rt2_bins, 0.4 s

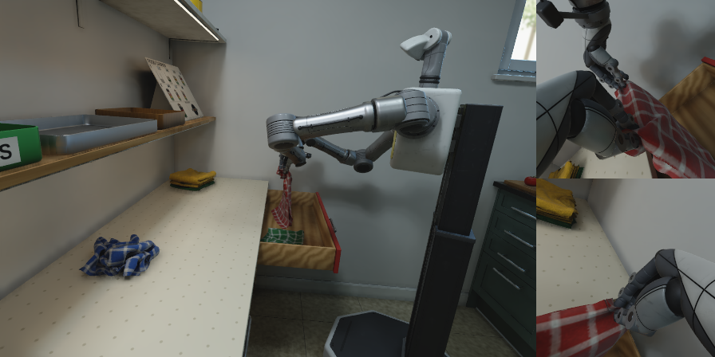R 698 -269 967, 10 10 -99, 93 -36 5, 0, tips 18 45 134, 24 60 135, 7 58 135, -11 54 131. L 624 -117 968, 29 -20 -94, -38 87 -31, 1, tips 17 -39 135, 25 -56 136, 7 -56 136, -11 -52 132. Base. Camera 54 1237 1313, 42 -87 -26, -89 -46 7

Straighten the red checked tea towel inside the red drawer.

0 149 136 159 128 128 128 255 128 128 128 128 128 128 128 128 128 128 128 128 149 136 159 128 128 128 255 128 128 128 128 128 128 128 128 128 128 128 128 128 128 128
